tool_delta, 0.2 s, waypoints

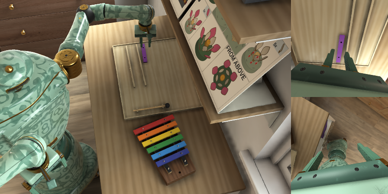R -316 916 327, 0 100 0, -61 0 -79, 110. L -3 1103 1133, 0 100 -1, -100 0 -3, 32. Base. Camera 1206, 0 82 58, 100 0 0

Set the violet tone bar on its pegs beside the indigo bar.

R500500500 L472504514500499494500 B500500500
